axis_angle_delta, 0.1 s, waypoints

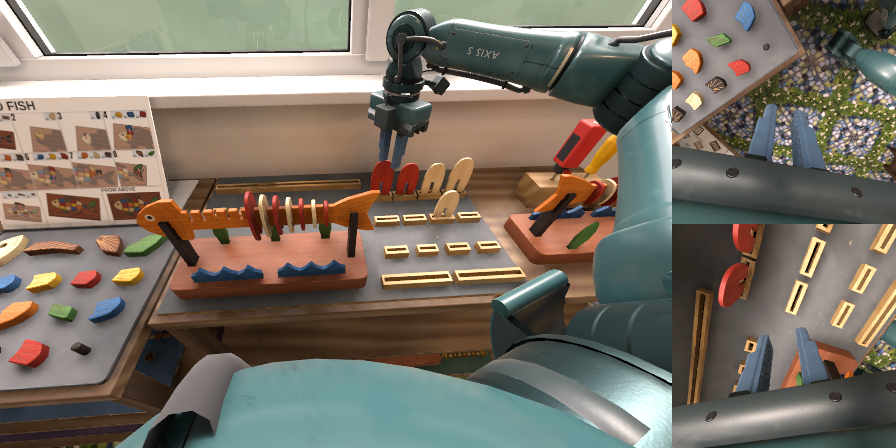R 483 -327 904, 0 0 -100, -98 -22 0, 26. L 343 310 990, 1 1 -100, -92 -39 -1, 17. Base. Head -24 45. Camera 104 -33 1173, 65 -29 -71, -41 -91 0

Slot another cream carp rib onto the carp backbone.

right position: 0.5 -5.2 -1.1; rotation: 0.00 0.00 -1.00 9.5
left position: 0.0 0.0 0.1; rotation: -0.46 0.51 0.73 0.5
base: 0.0 0.0 0.0
head: 0.1 0.0
